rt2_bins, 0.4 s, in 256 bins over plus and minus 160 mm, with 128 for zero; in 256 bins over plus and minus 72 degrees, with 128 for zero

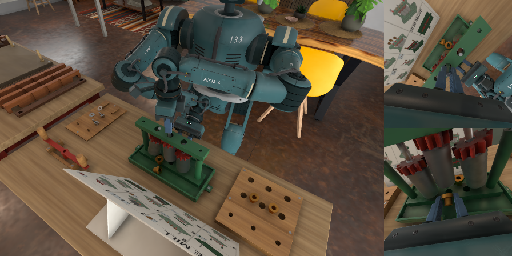R 409 -25 857, 90 -7 -43, -7 -100 0, 28. L 455 -33 1020, 2 -1 -100, -96 -27 -1, 10. Base. Camera 846 181 1475, -66 -24 -72, -38 92 5

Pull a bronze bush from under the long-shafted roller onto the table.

0 121 129 130 128 128 128 255 128 128 128 128 128 128 255 128 128 128
